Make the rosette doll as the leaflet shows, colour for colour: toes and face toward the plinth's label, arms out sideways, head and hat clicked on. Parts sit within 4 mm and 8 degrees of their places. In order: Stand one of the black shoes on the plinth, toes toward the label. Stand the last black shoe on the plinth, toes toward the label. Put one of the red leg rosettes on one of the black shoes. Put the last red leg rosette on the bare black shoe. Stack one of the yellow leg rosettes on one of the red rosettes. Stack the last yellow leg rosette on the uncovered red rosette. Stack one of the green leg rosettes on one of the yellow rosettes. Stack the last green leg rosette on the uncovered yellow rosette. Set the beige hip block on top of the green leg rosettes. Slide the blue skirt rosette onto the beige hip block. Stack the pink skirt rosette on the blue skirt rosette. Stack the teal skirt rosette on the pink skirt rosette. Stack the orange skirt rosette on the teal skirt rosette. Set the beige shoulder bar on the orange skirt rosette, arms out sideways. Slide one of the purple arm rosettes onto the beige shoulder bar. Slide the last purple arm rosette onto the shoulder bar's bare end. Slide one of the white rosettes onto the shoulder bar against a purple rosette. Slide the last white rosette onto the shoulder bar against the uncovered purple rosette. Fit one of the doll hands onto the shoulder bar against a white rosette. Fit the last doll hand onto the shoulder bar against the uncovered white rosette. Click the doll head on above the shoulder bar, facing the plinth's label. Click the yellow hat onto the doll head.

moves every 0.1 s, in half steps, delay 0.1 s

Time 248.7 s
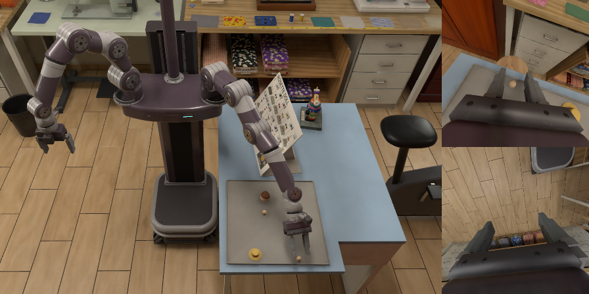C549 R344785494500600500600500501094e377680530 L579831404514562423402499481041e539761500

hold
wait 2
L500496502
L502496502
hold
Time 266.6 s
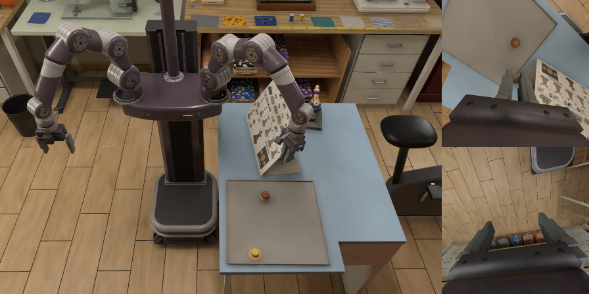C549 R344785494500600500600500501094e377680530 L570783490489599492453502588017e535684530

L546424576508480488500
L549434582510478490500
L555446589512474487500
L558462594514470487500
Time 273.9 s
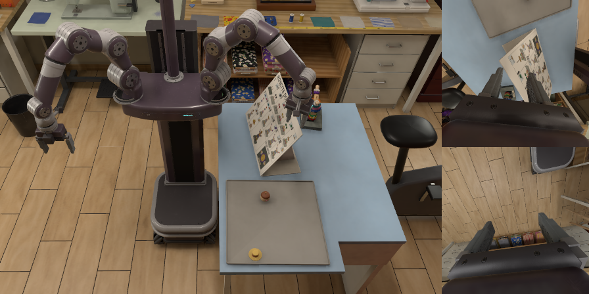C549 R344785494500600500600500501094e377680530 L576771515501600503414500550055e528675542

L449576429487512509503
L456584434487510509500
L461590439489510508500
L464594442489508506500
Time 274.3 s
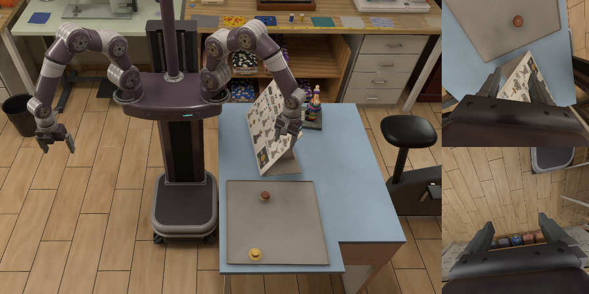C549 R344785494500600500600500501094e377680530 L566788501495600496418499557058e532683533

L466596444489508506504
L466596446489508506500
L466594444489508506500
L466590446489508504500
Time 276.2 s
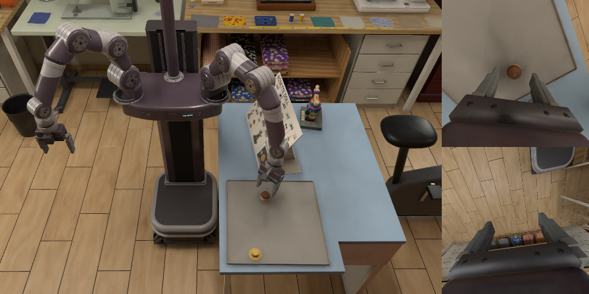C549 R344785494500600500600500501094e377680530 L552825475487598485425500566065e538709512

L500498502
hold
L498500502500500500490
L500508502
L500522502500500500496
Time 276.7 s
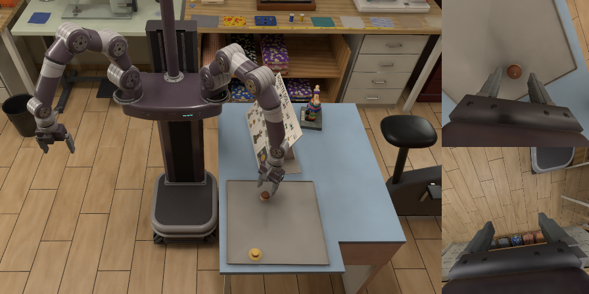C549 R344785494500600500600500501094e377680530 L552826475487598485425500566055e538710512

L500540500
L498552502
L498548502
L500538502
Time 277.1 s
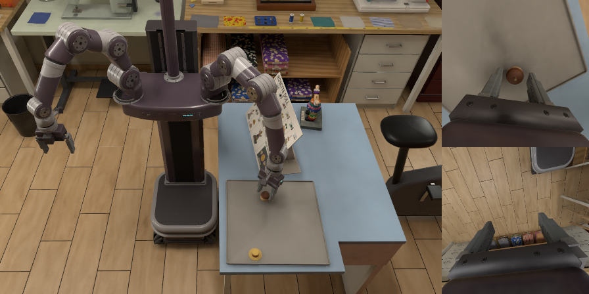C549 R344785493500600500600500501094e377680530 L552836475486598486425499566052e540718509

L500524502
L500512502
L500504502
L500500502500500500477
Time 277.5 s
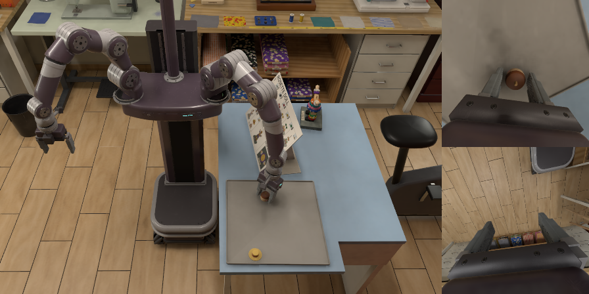C549 R344785494500600500600500501094e377680530 L552840475486598485425500566052e540721509

hold
hold
hold
hold
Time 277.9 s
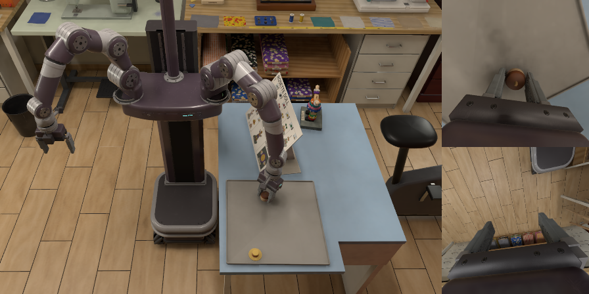C549 R344785494500600500600500501094e377680530 L552839475486598486425499566038e540721509

hold
L498498502
L498488502
L500472502
L506446511500506498500
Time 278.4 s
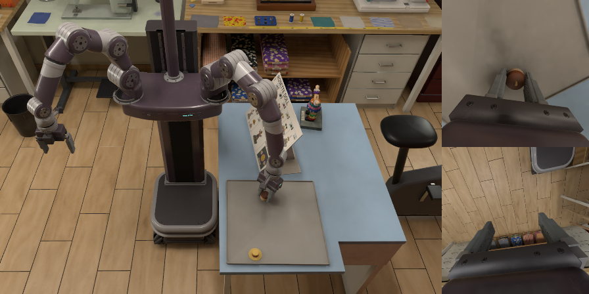C549 R344785494500600500600500501094e377680530 L552838475486598485425500566038e540719509

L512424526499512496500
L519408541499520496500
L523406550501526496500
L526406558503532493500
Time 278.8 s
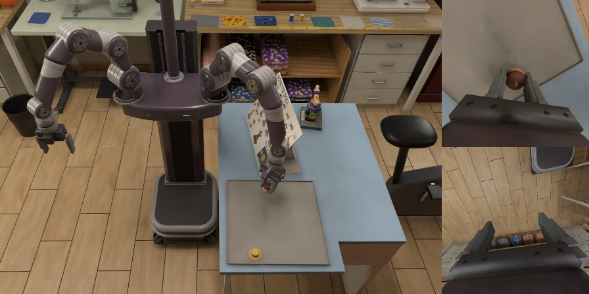C549 R344785494500600500600500501094e377680530 L555820482488598486434503575038e538704518

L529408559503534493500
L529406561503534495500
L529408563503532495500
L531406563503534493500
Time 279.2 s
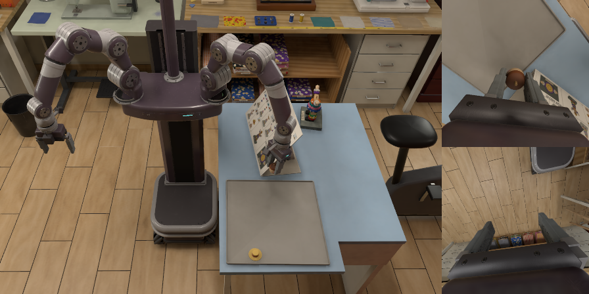C549 R344785494500600500600500501094e377680530 L560803493489599488451505587039e535689529

L532408565503536493500
L532410567503536495500
L535412568505538495500
L537416572505542493500
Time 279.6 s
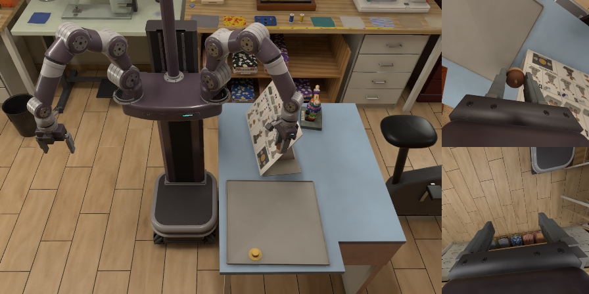C549 R344785494500600500600500501094e377680530 L568782507492599491478507597038e530679541

L540422575504544491500
L544430583504548491500
L549438588506554491500
L552454593508560490500
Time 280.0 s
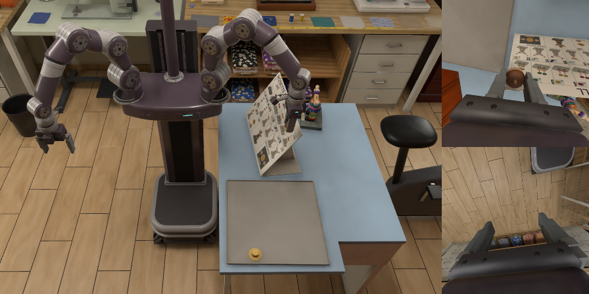C549 R344785494500600500600500501094e377680530 L575769522496600494508506600038e525673550

L555468599510562490500
L557486600510566490500
L560500602512566489500
L560514602513566491500
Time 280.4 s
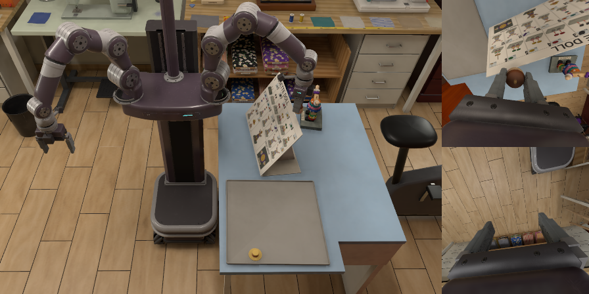C549 R344785494500600500600500501094e377680530 L586764541501600500551499586038e528673555

L559524600513566493500
L557532597514564497500
L556538595514562499500
L556546593515558503500
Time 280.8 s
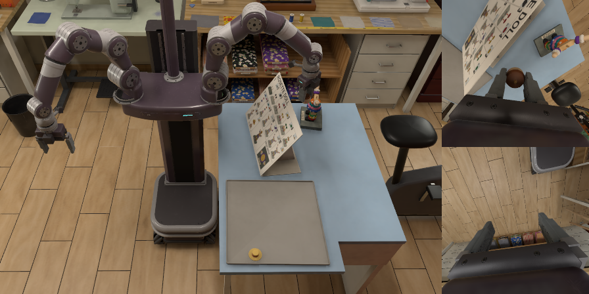C549 R344785494500600500600500501094e377680530 L598769561505600506584492554038e537678561

L555552589515556505500
L553558587515554505500
L552558585514554507500
L550558584512550508500
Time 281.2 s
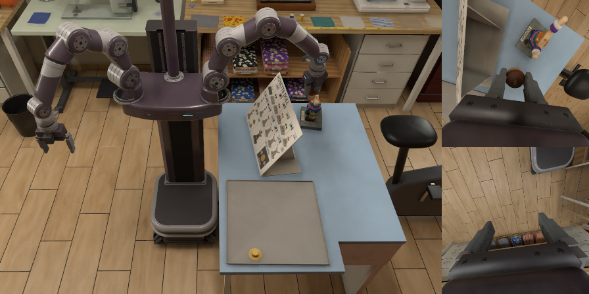C549 R344785494500600500600500501094e377680530 L609780579505599513598493517038e550688567

L547554580512544508500
L541546569509536506500
L532534557507526503500
L521522541504514501500
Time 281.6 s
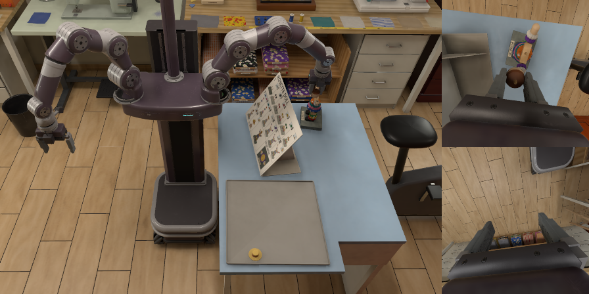C549 R344785494500600500600500501094e377680530 L618791594503598518599500488038e560699574

L512512526
L504504511
L501500504
hold
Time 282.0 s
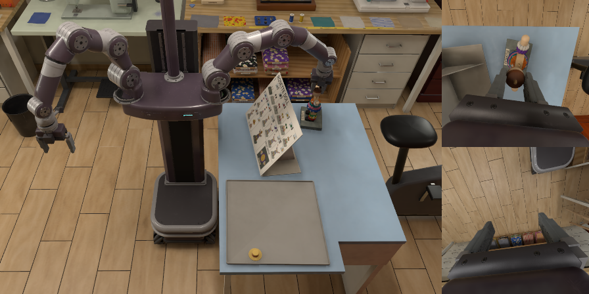C549 R344785494500600500600500501094e377680530 L621793599503598519599500484038e561701575

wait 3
L498498498
L497498496
hold
hold
L498498500
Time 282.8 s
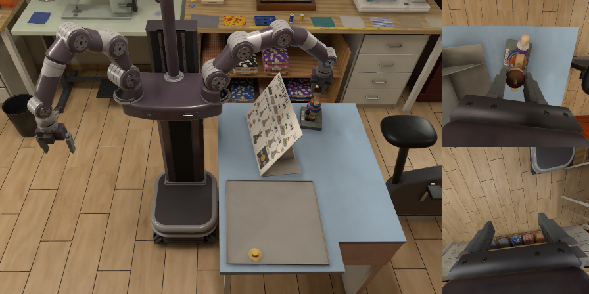C549 R344785494500600500600500501094e377680530 L621793599503598519599500484038e561701575

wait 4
L503502505500502500500
L507504513
L510508518498504500500
L512508520498504500500
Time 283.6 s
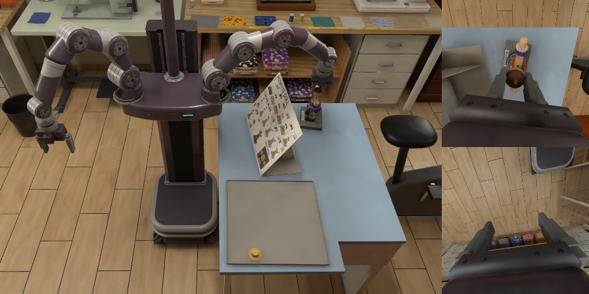C549 R344785494500600500600500501094e377680530 L622795601503598518598501482038e562703577

L511506516
L506504509500502500500
L501506504
L498510500
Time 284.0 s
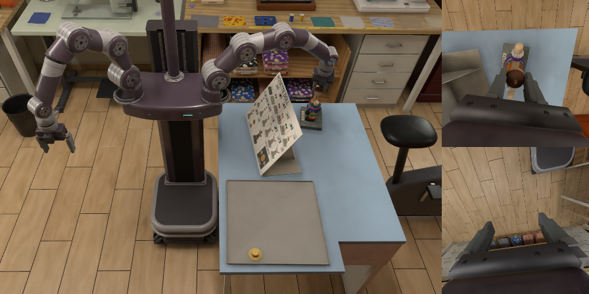C549 R344785494500600500600500501094e377680530 L624796603503598518598501480038e564706578

L498512500
L498512500
L498512500
L498512498
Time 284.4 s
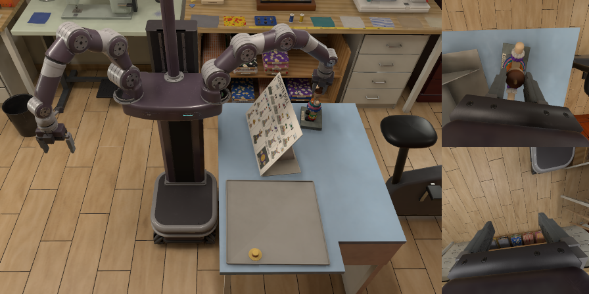C549 R344785494500600500600500501094e377680530 L624799603503598518598501480038e564707578

L498516498
L500518500
L498518500
L498518500
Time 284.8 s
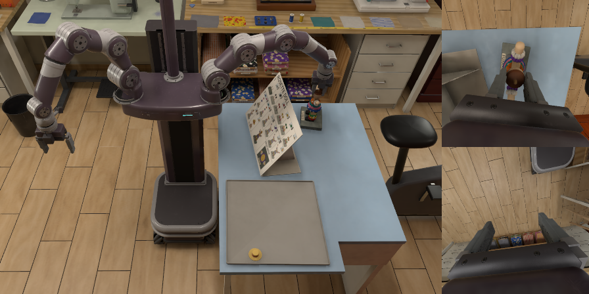C549 R344786494500600500600500501094e377680530 L624801603503598518598500480038e565709578

L498516500
L498516500
hold
hold
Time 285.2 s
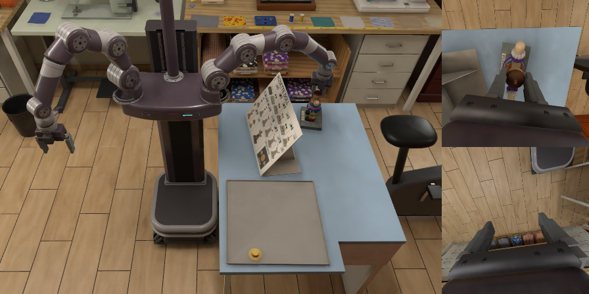C549 R343786494500600500600500501094e377680530 L624801603504598518598500481038e565709578

L498510500
L498504500
L500500500
L498498500
L498496500
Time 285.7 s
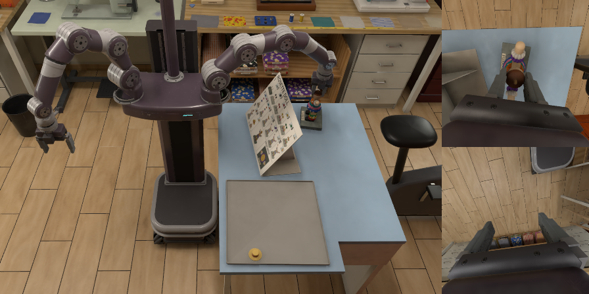C549 R344785494500600500600500501094e377680530 L624801603503598518598501481038e565709578

hold
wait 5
L498500500
L498504500500500500514
L498504498500500500510
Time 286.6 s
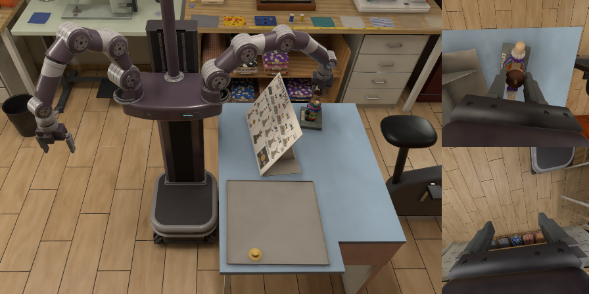C549 R344785494500600500600500501094e377680530 L624801603503598518598501480039e565709578

hold
hold
L500496500
L498484500
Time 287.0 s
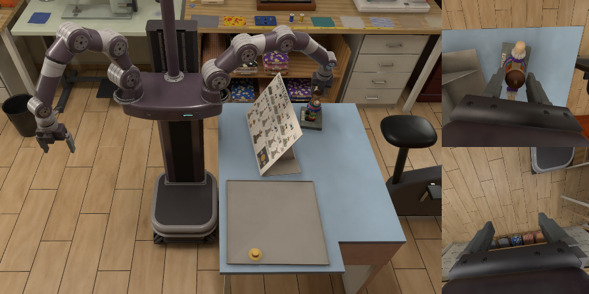C549 R344785494500600500600500501094e377680530 L624802603503598518598501480048e565709578

L497470496
L490448482498500498500
L482434463
L469432437496498501500
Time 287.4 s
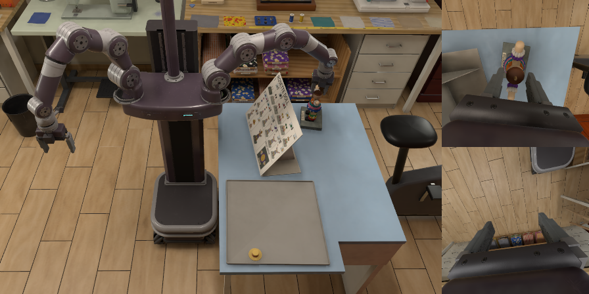C549 R344785494500600500600500501094e377680530 L623795601504598517598500480048e562702576

L460442414496496501500
L453450401494496501500
L452456397494498501500
L452460397494498501500
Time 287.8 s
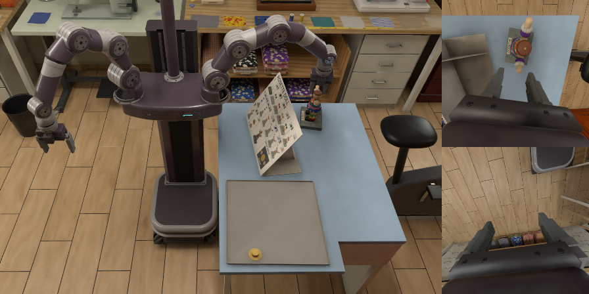C549 R344785494500600500600500501094e377680530 L614782581504599514598499483048e553690567

L452462397494498501500
L452464397492496502500
L452464396492496502500
L452468396492498502500
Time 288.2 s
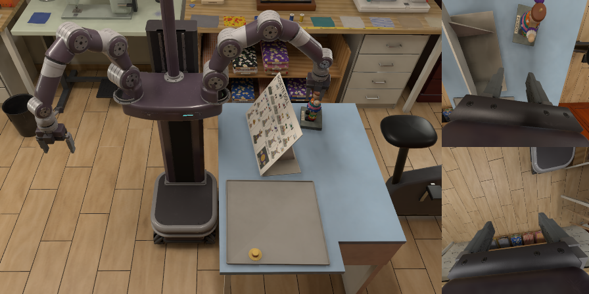C549 R344785494500600500600500501094e377680530 L605775560504599511599498485048e544682558

L450470396492498502500
L450476394492496502500
L452478394492496502500
L451484392492496502500
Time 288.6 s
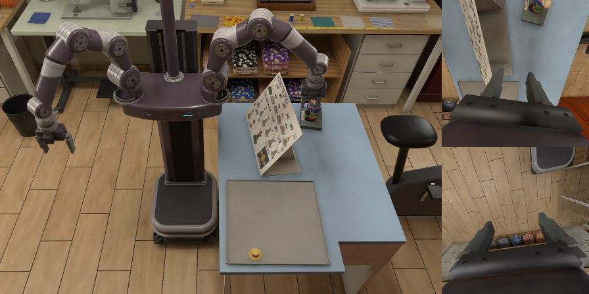C549 R344785494500600500600500501094e377680530 L596770541504600507599497487048e536677551

L451488392490496502500
L451496392490496502500
L450504394490496502500
L450514394490496502500
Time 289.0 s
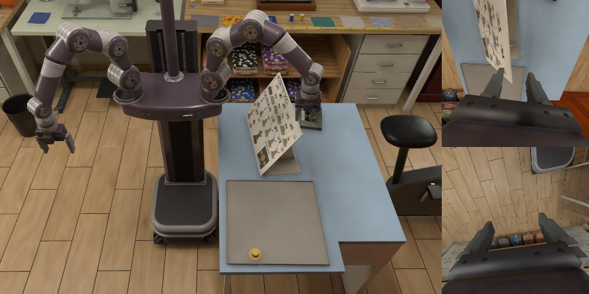C549 R344785494500600500600500501094e377680530 L586768518503600502599497490048e531676543

L452522396488496502500
L452532396488498502500
L454540397488498502500
L455546401488498502500
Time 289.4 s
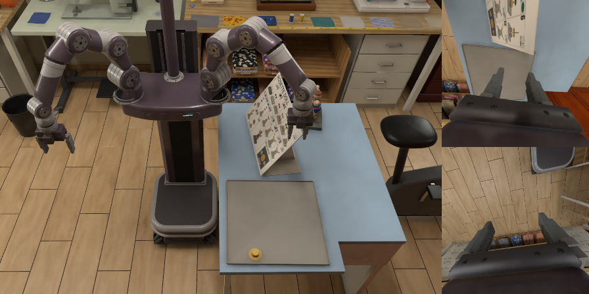C549 R344785494500600500600500501094e377680530 L576774497502600496600497492048e530679534

L456550405488498502500
L456554407488498502500
L456560407488498502500
L459562408486498501500
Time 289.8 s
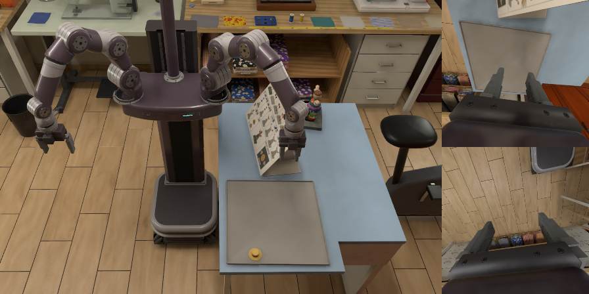C549 R344785494500600500600500501094e377680530 L568784477501599490600498494048e531686523

L459564408486498501500
L459564410488498500500
L457566411488498500500
L460564412486498501500
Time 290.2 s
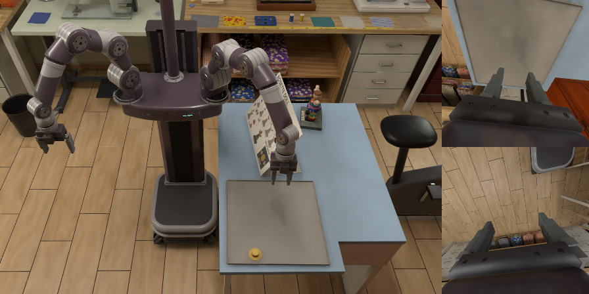C549 R344785494500600500600500501094e377680530 L560798458501599483600498496048e530697511

L459564410486498503503
L459564410488500502500
L457564411488500500500
L459564410486498501500
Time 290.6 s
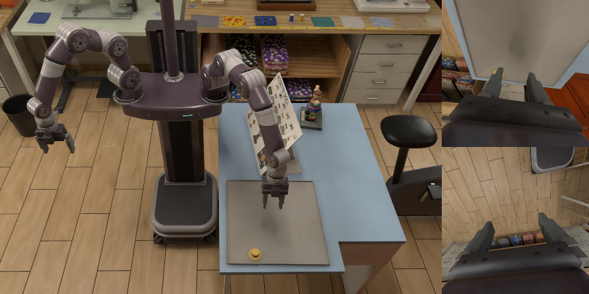C549 R344785494500600500600500501094e377680530 L551811440500597476600499496051e528711499

L460564412486498501500
L460562412488498500500
L460558416488498500500
L465550428490500502500
